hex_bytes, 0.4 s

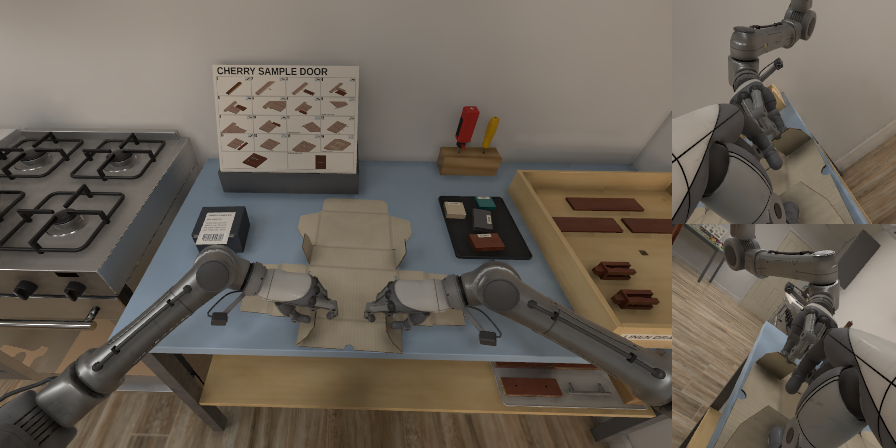R 97 614 329, -43 90 3, -90 -43 7, 22, tips 16 26 122, 17 80 123, 7 47 80, -11 43 72. L -37 614 339, 42 91 -3, -90 42 7, 21, tips 16 -27 122, 17 -81 123, 6 -47 80, -11 -43 71. Base. Camera 670, 0 70 71, 100 0 0

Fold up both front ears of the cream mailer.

7FD82B9436448007FEBED7F67D67FC8008008008008008008008008007F67D09429BF7F880ABE57F88377FD800800800800800800800800800800800800
